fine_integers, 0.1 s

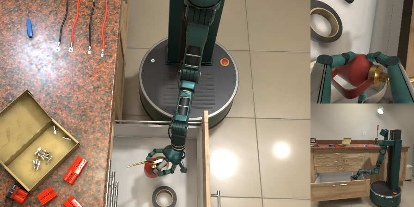R 559 -160 358, 49 -65 -58, -30 -75 59, 60, tips 0 -27 150, 16 9 150, -59 34 152. Camera 1060 -140 2096, -43 -2 -90, -3 100 0
55858,-15982,35832,22992,-1341,7638,5979,0,-2745,15040,1632,942,15033,-5915,3415,15166

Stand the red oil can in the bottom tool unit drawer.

55881,-18910,32024,22996,-1317,7638,4436,-200,-933,14310,-1170,1041,13734,-1416,316,14165
